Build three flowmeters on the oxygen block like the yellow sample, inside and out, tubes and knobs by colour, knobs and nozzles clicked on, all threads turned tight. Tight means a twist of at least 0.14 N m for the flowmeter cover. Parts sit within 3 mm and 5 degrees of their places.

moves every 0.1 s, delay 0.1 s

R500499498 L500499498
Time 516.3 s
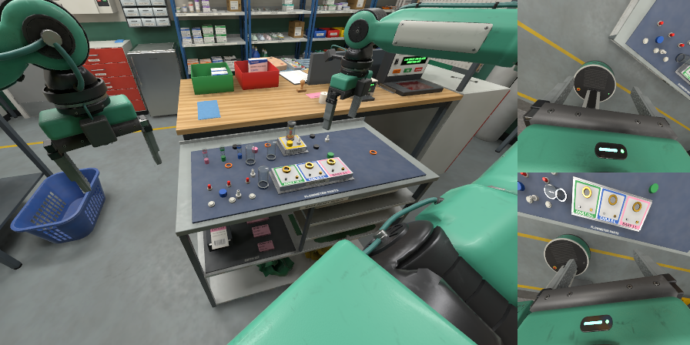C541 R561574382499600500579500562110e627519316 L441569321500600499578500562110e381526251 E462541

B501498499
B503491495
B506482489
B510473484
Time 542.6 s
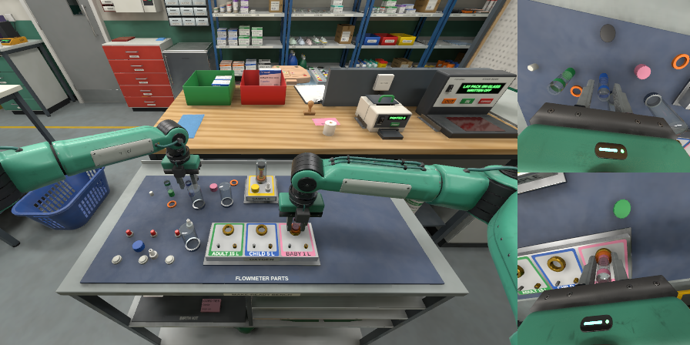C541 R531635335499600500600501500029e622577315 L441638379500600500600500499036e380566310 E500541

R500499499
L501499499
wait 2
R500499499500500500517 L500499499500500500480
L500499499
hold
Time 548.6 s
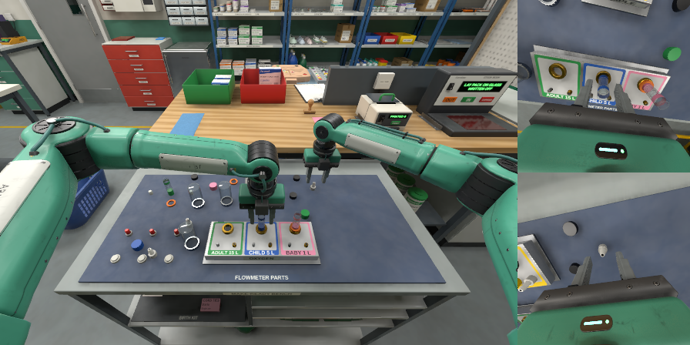C542 R555633385500600501600500500046e619574316 L505628335500600500600500500042e414559328 E500541

L499495499
L499488499
L499478499
L498470500
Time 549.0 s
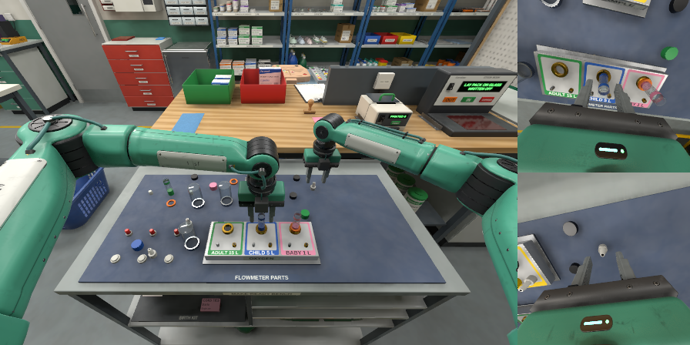C542 R555633385500600501600500500046e619574316 L505625335501600500600499500042e414558327 E500541

L493473506
L484484516
L474494527
L466499537
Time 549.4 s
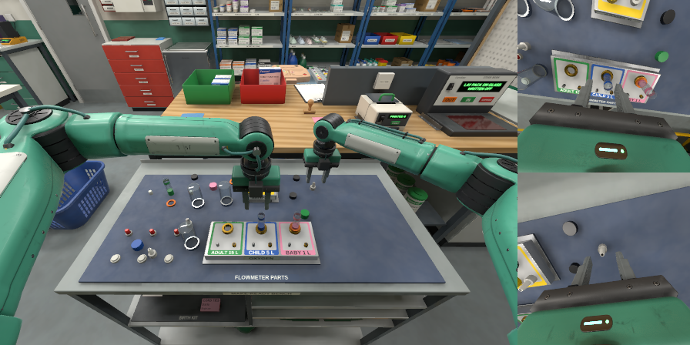C542 R555633385500600501600500500046e619574317 L501616341500600500600500500042e410553326 E500541

L462501541
L461502541
L462502541
L462502541e489501495
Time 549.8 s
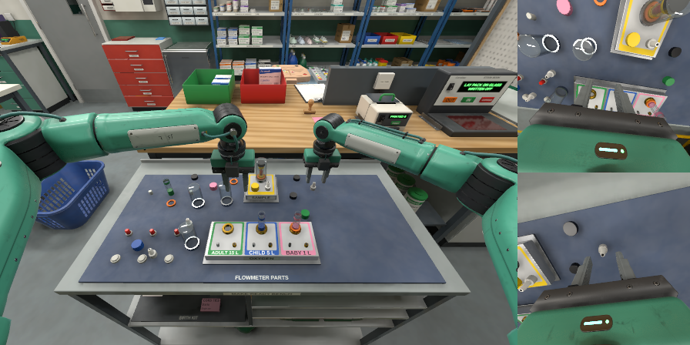C542 R555633385500600501600500500046e619574316 L485617358501600500600499500042e400555322 E500541

L462503541
L463506541
L465515538
L469526534500500501500
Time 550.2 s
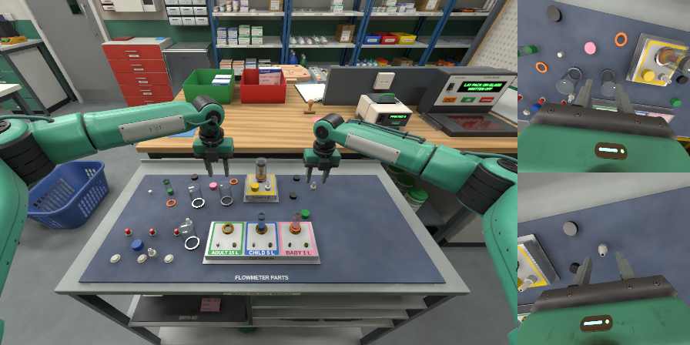C542 R555633385500600501600500500046e619574316 L469619376501600500600499500042e395556320 E500541

L477534526
L487539515
L494534506
L498523501
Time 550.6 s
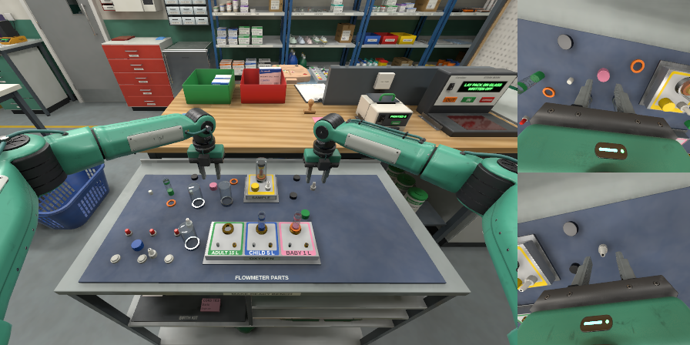C542 R555633385500600501600500500046e619574316 L460634386500600499600500499042e396564320 E500541

L500511499
L501504498
hold
hold
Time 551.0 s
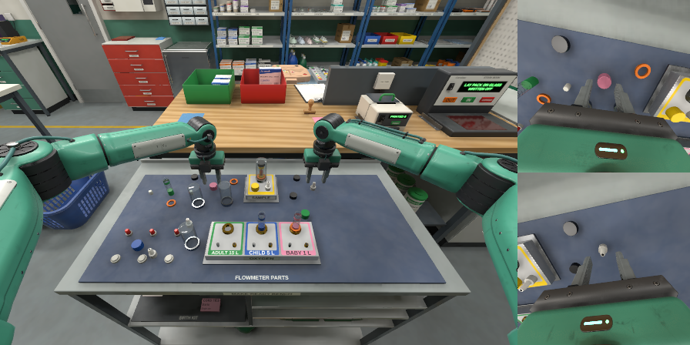C542 R555633385500600501600500500046e619574316 L460639386500600500600500499042e396567320 E500541

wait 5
L501499499
hold
hold
hold
L500505499
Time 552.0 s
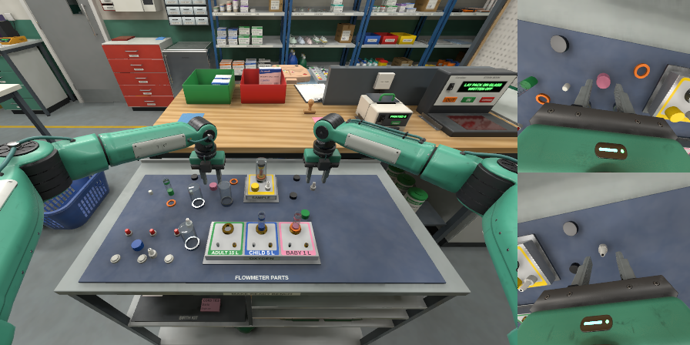C542 R555633385500600501600500500046e619574316 L460639386500600500600500499042e396567321 E500541

L500511499
L500513499
L500510500501499500500
L500505499
